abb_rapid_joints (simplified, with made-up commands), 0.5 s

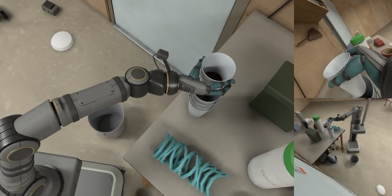R joints 25 18 -29 84 90 -26 5, 409 -513 1272, 73 -67 -15, -67 -74 5, 81, tips 12 -11 103, 18 86 105, 4 79 106. Torso joints 541. Camera 66 -374 1879, 37 5 -93, 15 -99 0
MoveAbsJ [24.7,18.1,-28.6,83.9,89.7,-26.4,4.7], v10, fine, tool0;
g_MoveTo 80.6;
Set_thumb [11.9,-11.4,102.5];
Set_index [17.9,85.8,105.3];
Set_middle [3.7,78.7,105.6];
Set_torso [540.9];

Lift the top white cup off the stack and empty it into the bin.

MoveAbsJ [26.0,17.7,-27.3,80.4,96.4,-26.5,-3.4], v50, fine, tool0;
g_MoveTo 66.5;
Set_thumb [12.7,-0.9,104.4];
Set_index [17.7,76.5,107.9];
Set_middle [3.8,76.0,105.7];
